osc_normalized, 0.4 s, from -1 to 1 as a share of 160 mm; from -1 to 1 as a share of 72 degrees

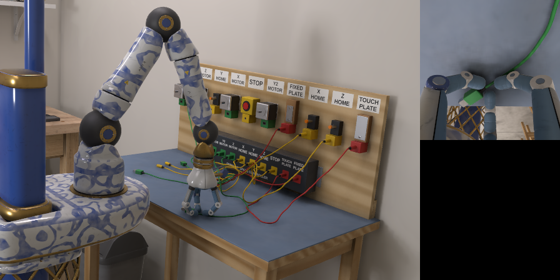R 323 -136 3, -1 0 -100, -49 -87 1, 17, tips 0 -16 132, 14 8 132, -14 8 132. Base. Camera -689 -1252 582, 66 71 -23, 74 -67 7

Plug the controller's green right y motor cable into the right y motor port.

[-0.006, -0.002, -0.027, 0.000, 0.000, 0.000, 0.76, 0.000, 0.011, -0.001, 0.005, 0.013, 0.003, 0.006, -0.003, 0.000, 0.000, 0.000, 0.000]
